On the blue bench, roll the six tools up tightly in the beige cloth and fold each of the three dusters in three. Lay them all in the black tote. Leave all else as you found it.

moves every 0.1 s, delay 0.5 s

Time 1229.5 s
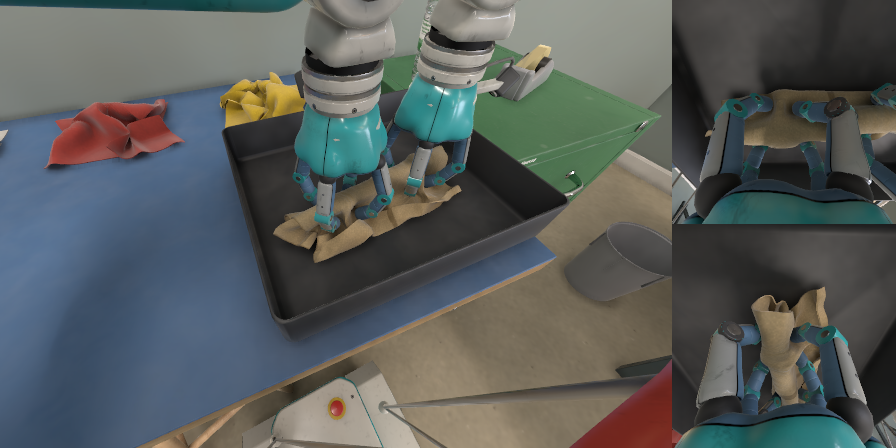C551 R527558315499600501465500406032t500476622i516500620m500522621r478500622e599493318 L501556302501600499536500593031t500521620i525500624m500477622r476500621e439492267 E474552

Lm500525488
hold
R502501499 L497500502i471500486
R502499499t500504499 L497498502
R502496499 L497496503r523500490
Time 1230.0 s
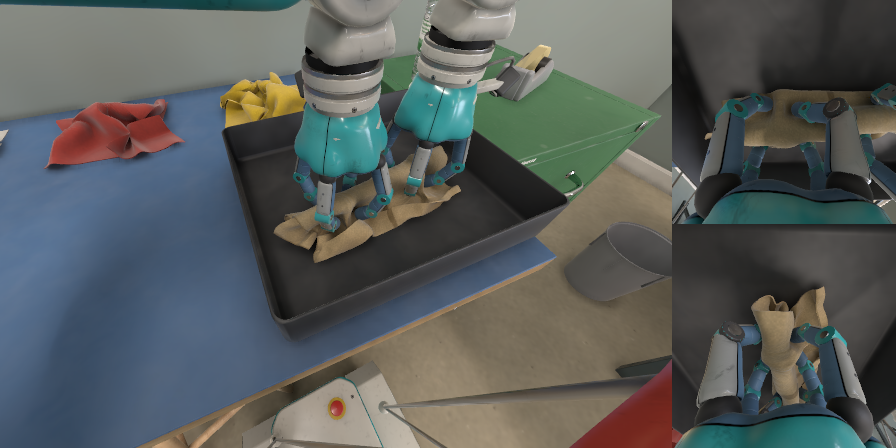C551 R527558315499600501465500406032t500476622i515500620m500521622r479500622e599493318 L501556302501600499536501593030t500520620i525500624m500477622r476500622e439492267 E474552

R501494500i497500499 L497494503t500493498
R501493500t500503499i498500500m500495498r506500498 L497492502m500524489r520500491
R500492501t500498501i503500502m500502501r499500500 L499492501t500498500i493500497m500507498r507500498
R499492501 L500492501t500504502i503500502m500498502r498500502
R499493501 L500493501t500507503i506500504m500494504r494500503
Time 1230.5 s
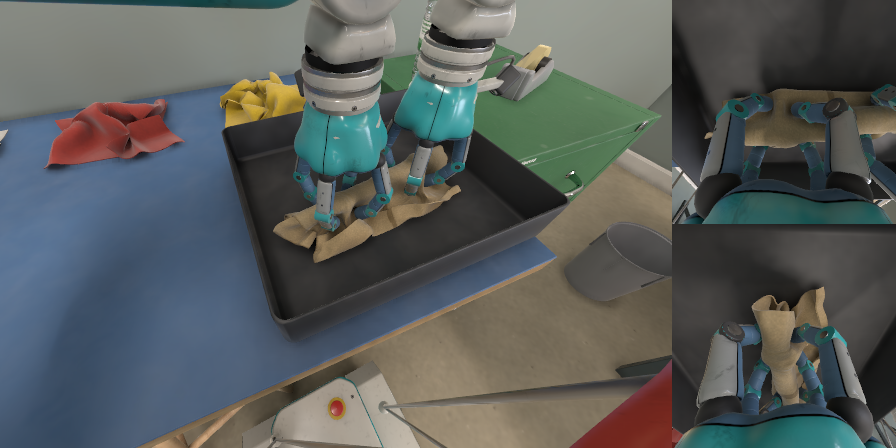C551 R527557315499600500465500406031t500477622i515500621m500521622r479500623e599493318 L501556302501600499536501593029t500520619i525500625m500477623r476500622e439492267 E474552

R500495500 L500494500m500495503r496500502
R500496500r501500500 L500496500t500503501r498500501
hold
L500498499
hold
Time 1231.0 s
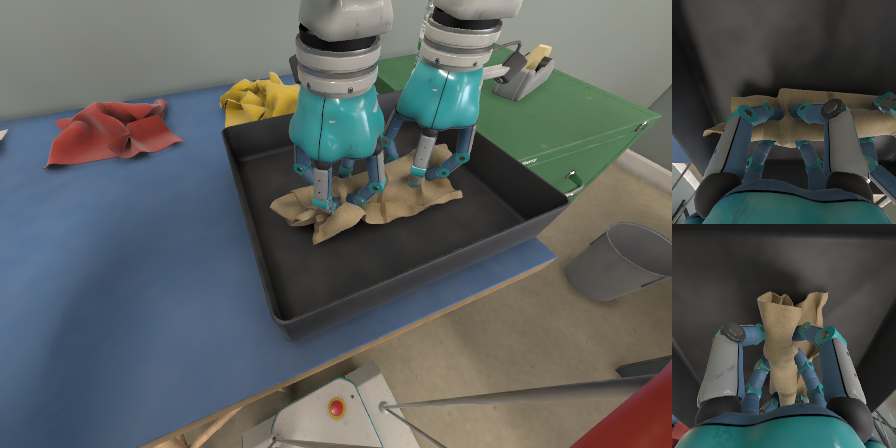C551 R527554315500600500465500406031t500476623i518500622m500520622r479500623e599491319 L500552303500600499535501594019t500521621i512500620m500488620r484500621e438490268 E474552

hold
hold
Rt500503499i496500498m500496499r505500498 Lt500497500i495500498m500504499r504500499
Rt500508497i488500495m500488496r512500495 Lt500494498i490500495m500509496r509500496
Rt500514494i481500490m500481491r520500490 Lt500493498i490500495m500510496r510500496
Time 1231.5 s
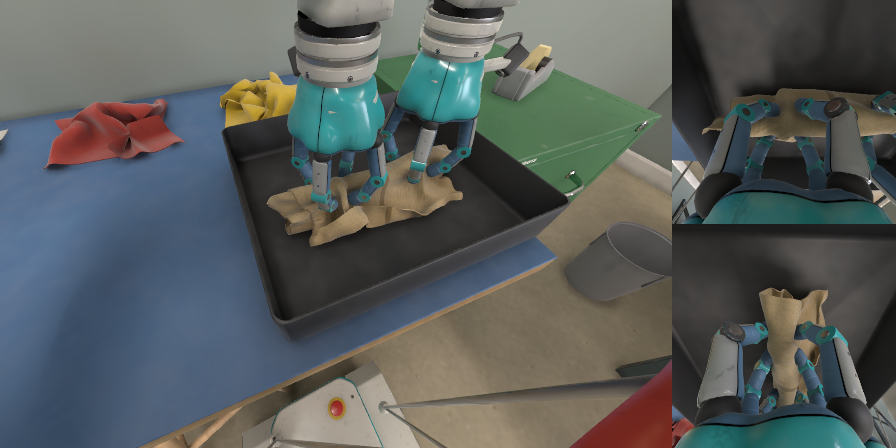C551 R527553316500600500465500406033t500476623i519500623m500521623r479500623e599491319 L500551303500600499535501594028t500525623i516500623m500483623r480500623e438490268 E474552

Rt500514494i479500489m500479489r522500489 Lt500494498i491500495r509500496
Rt500511495r519500490 Li493500497m500506497
Rm500485492 Li493500497m500506497
Rt500503499i490500496m500491496r512500495 Lr507500498
Rt500499501i496500499m500497499r505500498 Lt500497499i493500497
Rt500498501i497500499m500498499r504500499
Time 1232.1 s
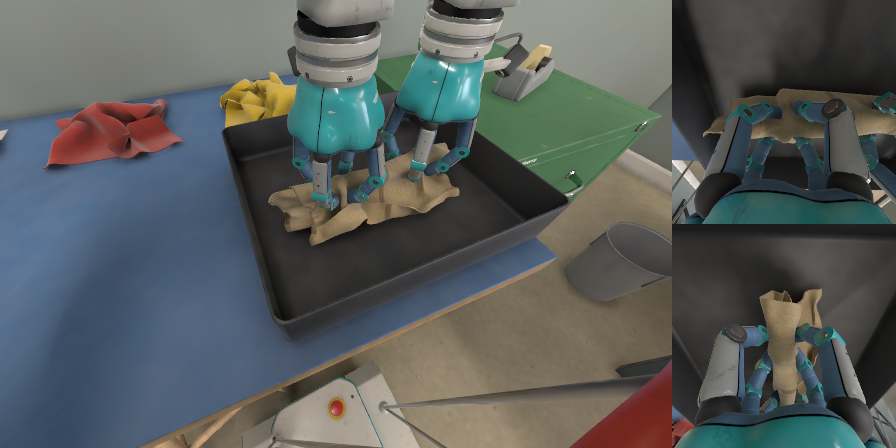C551 R527553316500600500465500406017t500484620i511500620m500514620r485500620e599491319 L500551303500600499535501594018t500520621i512500621m500488621r484500621e438490268 E474552

Rt500500501i495500498m500496498r506500498 Li492500497m500506497
Rt500502499i494500497m500494497r508500497 Lr507500497
Rt500504499i492500497m500492497r510500496 Lt500497499
Rt500505498i491500496m500491496r511500495 Lm500507497
Rt500506498i489500495m500489495r512500494
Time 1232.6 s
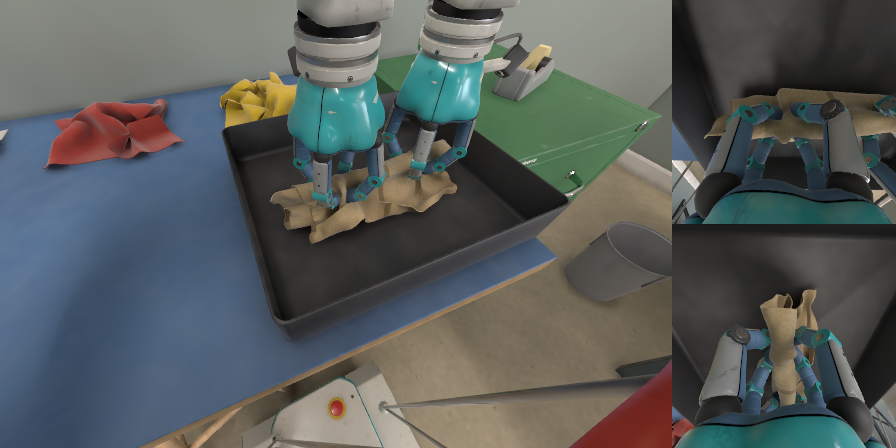C551 R527553316500600500465500406016t500484620i511500621m500514621r486500621e599491319 L500551303500600499535500594016t500518621i511500621m500489621r485500621e438490268 E474552

Rt500507497i488500494m500488494r514500493
Rt500507497i486500493m500486493r515500492 Li492500496
Rt500508496i485500492m500485492r516500491
Rr517500491
Rt500507497i486500492m500486493r515500492
